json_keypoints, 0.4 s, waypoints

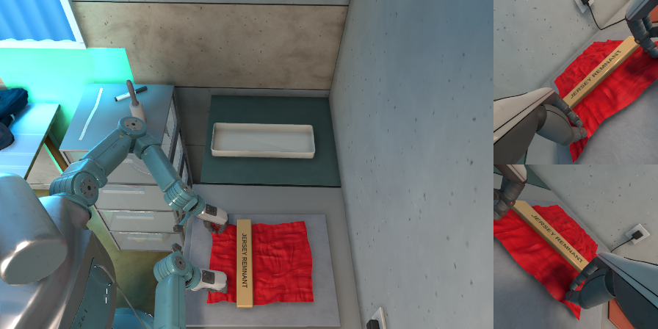R 445 115 33, -1 0 -100, 100 8 -1, 0, tips 15 39 124, 16 58 126, 6 44 70. L 431 313 34, 0 0 -100, -100 -8 0, 0, tips 15 -37 125, 16 -54 126, 6 -44 72. Camera 567 -306 1194, -4 62 -79, 100 6 0
{"right": {"points": [445.9, 115.0, 152.6, 435.2, 114.0, 32.7, 455.2, 115.6, 32.6], "thumb": [14.9, 38.7, 124.4], "index": [16.1, 57.7, 125.7], "middle": [6.3, 43.6, 70.0]}, "left": {"points": [430.3, 313.1, 154.4, 420.8, 312.4, 34.4, 440.7, 314.0, 34.5], "thumb": [15.0, -36.6, 124.6], "index": [16.5, -54.4, 126.3], "middle": [6.3, -43.6, 71.7]}}

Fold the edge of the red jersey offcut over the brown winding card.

{"right": {"points": [445.2, 114.0, 159.6, 421.4, 112.1, 39.6, 469.4, 115.5, 39.7], "thumb": [14.8, 17.4, 124.7], "index": [15.1, 76.7, 125.7], "middle": [6.3, 43.7, 74.0]}, "left": {"points": [431.1, 312.7, 160.8, 407.2, 311.1, 40.9, 453.9, 314.3, 40.7], "thumb": [15.1, -17.8, 124.6], "index": [15.1, -75.8, 125.5], "middle": [6.3, -43.7, 73.7]}}
